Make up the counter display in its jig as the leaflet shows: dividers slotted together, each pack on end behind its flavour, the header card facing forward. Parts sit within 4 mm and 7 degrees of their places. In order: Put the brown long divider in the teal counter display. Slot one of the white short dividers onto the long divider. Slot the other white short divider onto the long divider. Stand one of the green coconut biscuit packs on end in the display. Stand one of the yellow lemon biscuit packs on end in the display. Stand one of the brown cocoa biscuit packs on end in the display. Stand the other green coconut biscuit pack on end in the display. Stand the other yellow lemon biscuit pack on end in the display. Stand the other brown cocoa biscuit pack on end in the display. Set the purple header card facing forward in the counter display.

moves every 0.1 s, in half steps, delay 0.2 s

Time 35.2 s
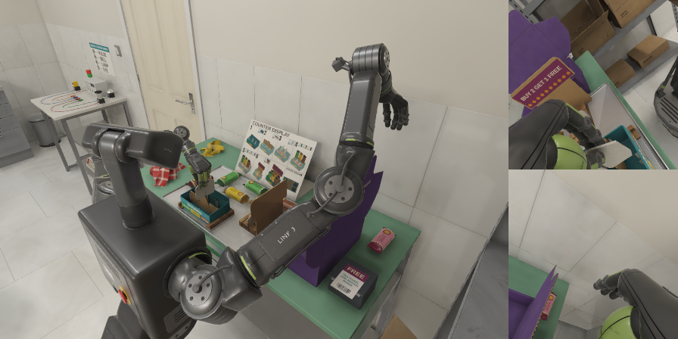C533 R579590434500600500581500558096t515488623i521606624m504606625r487607622l472604602e538592367 L438684506504600496428506569000t515461624i524447625m506447625r490457555l478458551e360641485

hold
hold
hold
L503498497
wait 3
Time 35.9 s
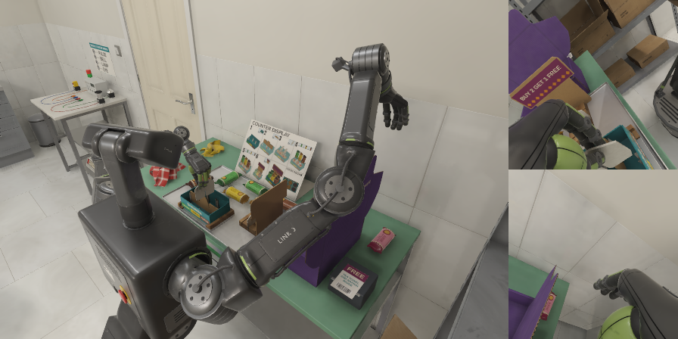C533 R579590434500600500581500558096t515488623i521606624m504606625r487607622l472604602e538592367 L438684506504600496428506569000t515461624i524447625m506447625r490457555l478458551e360641485

L503504495502498499500
L504514492503498497500
L506528492503498495500
L506534494501498496500
L505530496
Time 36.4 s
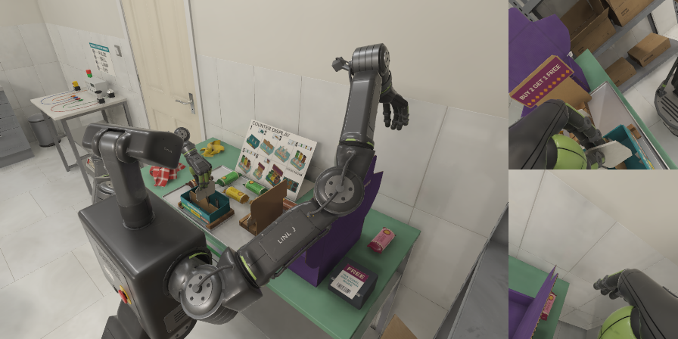C533 R579590434500600500581500558096t515488623i521606624m504606625r487607622l472604602e538592367 L439687505505600497427506568000t515461624i524447625m506447625r490457555l478458551e359642484

L503518497501500497500
L501508497
hold
hold
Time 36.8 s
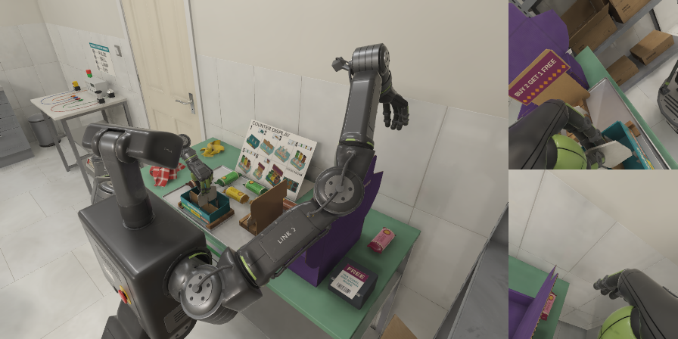C533 R579590434500600500581500558096t515488623i521606624m504606625r487607622l472604602e538592367 L440693505508600497427507568000t515461624i524447625m506447625r490457555l478458551e359643484

hold
L499500496
L499504496e503492503
L499510496e503498501
L499514498e505504503
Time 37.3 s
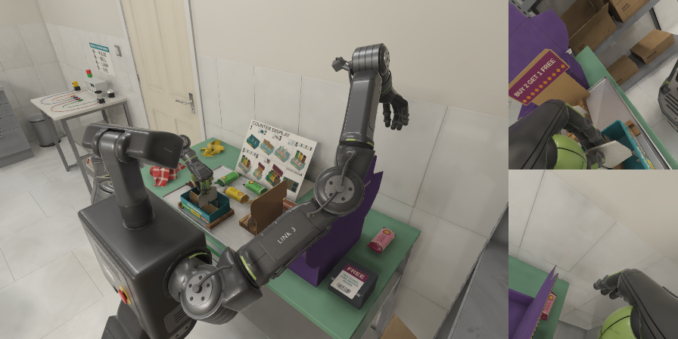C533 R579590434500600500581500558096t515488623i521606624m504606625r487607622l472604602e538592367 L440694505508600497427507568000t515461624i524447625m506447625r490457555l478458551e359643484

L499522498
L499524498
L499530496
L501536497
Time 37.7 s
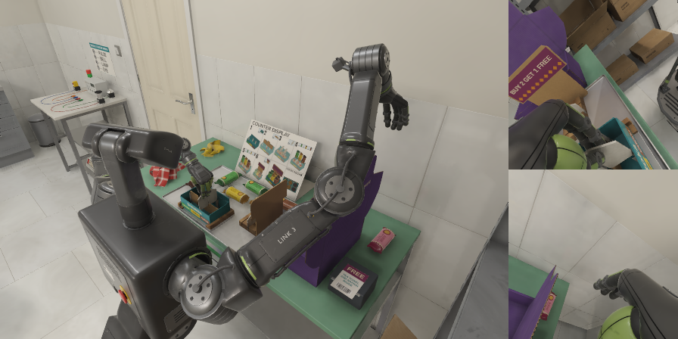C533 R579590434500600500581500558096t515488623i521606624m504606625r487607622l472604602e538592367 L439698505508600497427507568000t515461624i524447625m506447625r490457555l478458551e359644484

L501536497
L501530497
L499520496
L499510496
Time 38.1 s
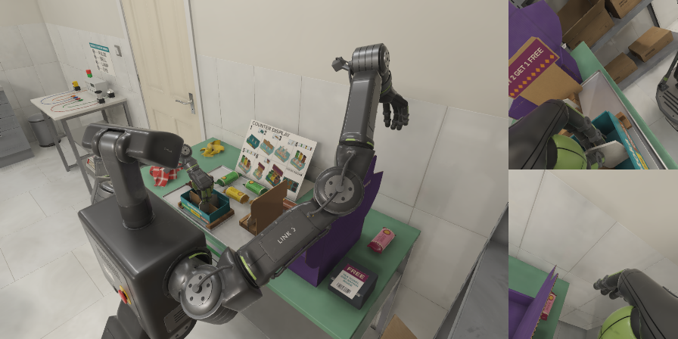C533 R579590434500600500581500558096t515488623i521606624m504606625r487607622l472604602e538592367 L440706505508600498427507568000t515461624i524447625m506447625r490457555l478458551e360646484

hold
hold
hold
Lt500496499i499502499m500502499
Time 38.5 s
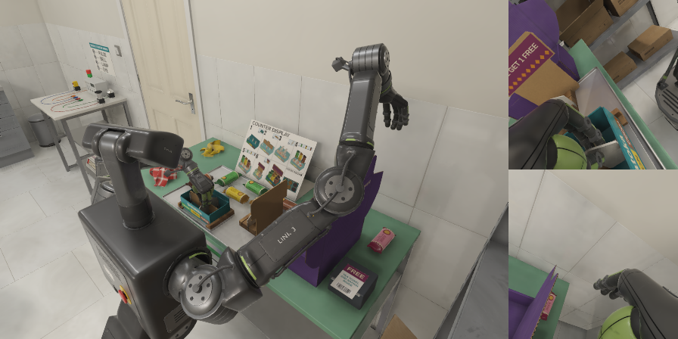C533 R579590434500600500581500558096t515488623i521606624m504606625r487607622l472604602e538592367 L439708505508600498427507568000t515461624i524447625m506447625r490457555l478458551e361646484

Lt500499500i500501500m500501500
Lt500502500i500498500m500498500
Lt500504500i500496500m500496500
Lt500507499i501491500m500491499r500501502l500501501
Lt500506500i500493500r500504504l501503503
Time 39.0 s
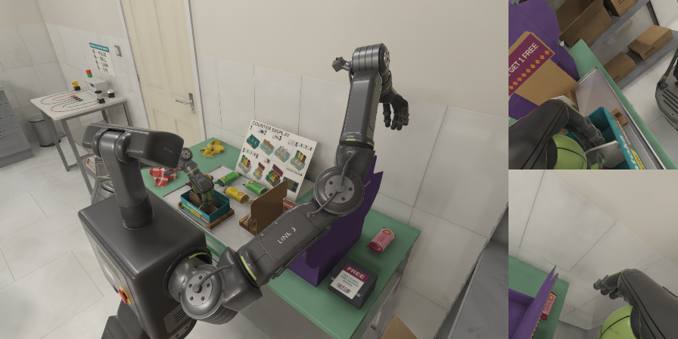C533 R579590434500600500581500558096t515488623i521606624m504606625r487607622l472604602e538592367 L439708505508600498427507568002t515463625i524446625m507446626r490457555l478458551e361646484

Lt500503500m500495500r500501505l500501504
Lr500501503l500501503
Lr500500506l501501506
Lm500501500
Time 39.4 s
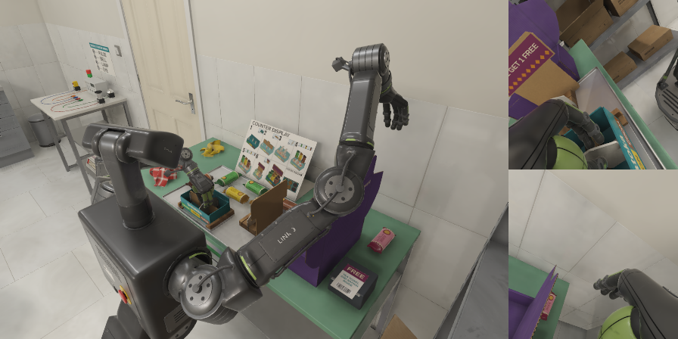C533 R579590434500600500581500558096t515488623i521606624m504606625r487607622l472604602e538592367 L439708505508600498427507568016t515469624i524439625m507438625r490459560l478460554e361646484

L501492497r500501505
L501484497r500500502
L499472496
L501456496
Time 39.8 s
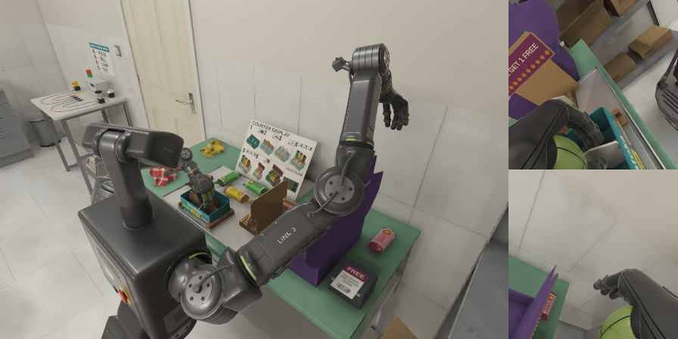C533 R579590434500600500581500558096t515488623i521606624m504606625r487607622l472604602e538592367 L440707505508600498427507568015t515468624i524438625m507438625r490460565l479461559e360646484

L511448496
L530448494501500502500
L556458490
L580474486501502504500
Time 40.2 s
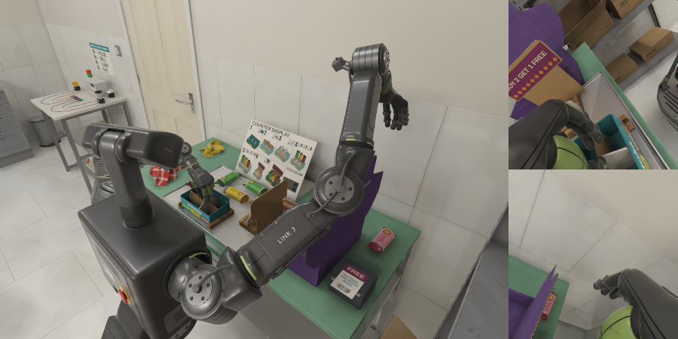C533 R579590434501600500581500558096t515488623i521606624m504606625r487607622l472604602e538592367 L441699505508600498427507568015t515468624i524438625m507439625r490460566l479461559e361644485

L594488485502502506500e579510528
L600494485
L602496482501500504500
L602502482501500504500
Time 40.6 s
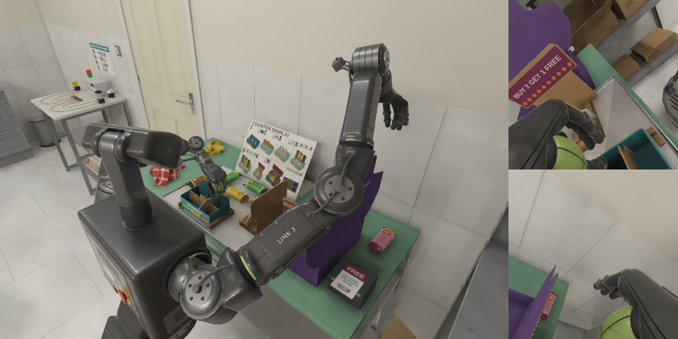C533 R579590434500600500581500558096t515488623i521606624m504606625r487607622l472604602e538592367 L459694502504600498427504569015t515468624i524438625m507439625r490460566l479461559e377647490

L602504482503502503500
L600508483503502503500
L593514481e594502498
L576520483503500501500
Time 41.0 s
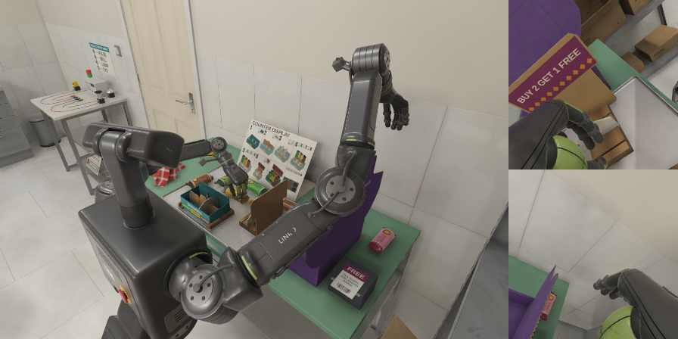C533 R579590434500600500581500558096t515488623i521606624m504606625r487607622l472604602e539592366 L481695499501600499428502569015t515468624i524438625m507439625r490460566l479461559e399649492

L554520486
L530516488
L512512492
L503504497500500500500
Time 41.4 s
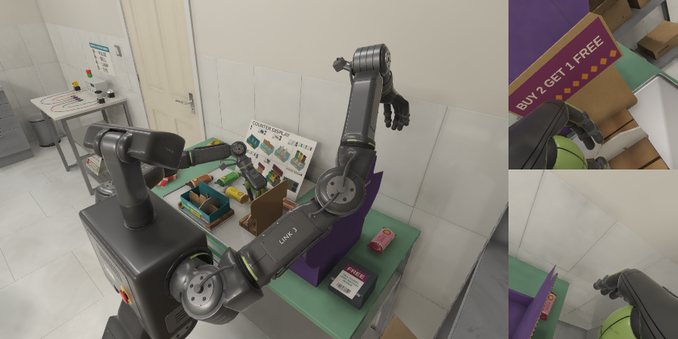C533 R580590434500600500581500558096t515488623i521606624m504606625r487607622l472604602e538592366 L496700496500600500428500570015t515468624i524438625m507439625r490460566l479461559e411650491

hold
hold
hold
hold
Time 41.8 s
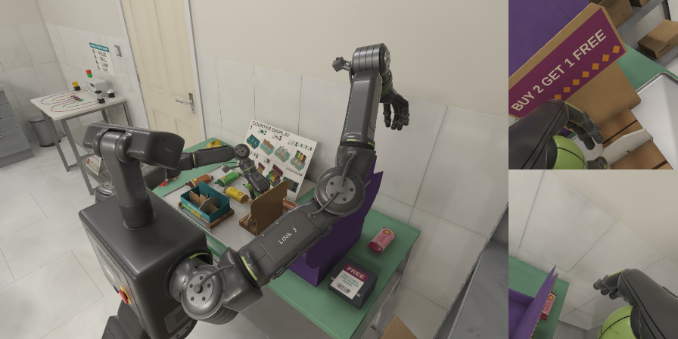C533 R579590434500600500581500558096t515488623i521606624m504606625r487607622l472604602e538592366 L497701496500600500428500570015t515468624i524438625m507439625r490460566l479461559e412651491

L497498499
L496498499
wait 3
L501502496t500499500
L504508494499498498500
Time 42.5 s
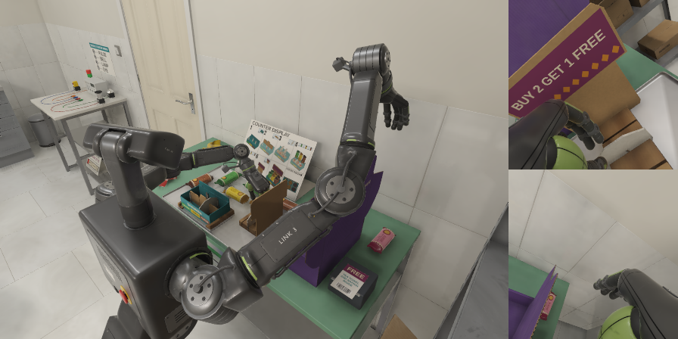C533 R579590434500600500581500558096t515488623i521606624m504606625r487607622l472604602e538592367 L497701496500600500428500570015t515468624i524438625m507439625r490460566l479461559e412651491

L506518492
L504526492
L503530495
L501528497
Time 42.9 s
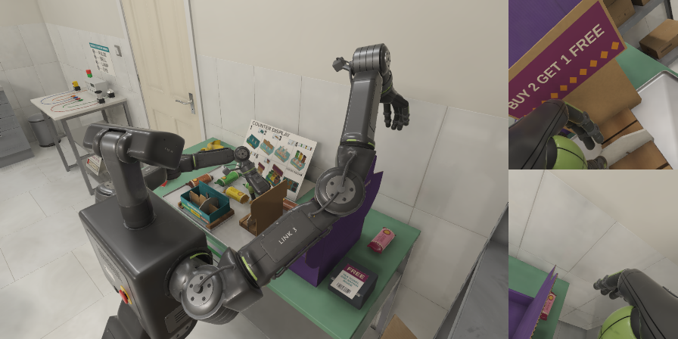C533 R579590434500600500581500558096t515488623i521606624m504606625r487607622l472604602e538592367 L498704495501600499428501569014t515468624i524438625m507439625r490460566l479461559e412652490

L499520498502498499500
L497512497
L497504499
hold
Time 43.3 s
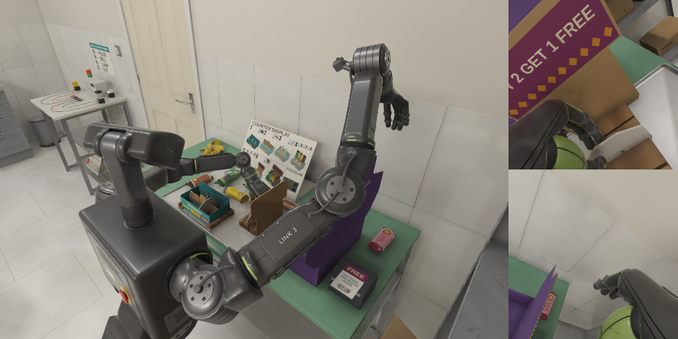C533 R579590434500600500581500558096t515488623i521606624m504606625r487607622l472604602e538592367 L499710494501600500427500568014t515467624i524438625m507439625r490460566l479461559e413655489

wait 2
Lt500495500i500505500m500505500
hold
Li500505500m500505500
Lt500496500i500505500m500505500
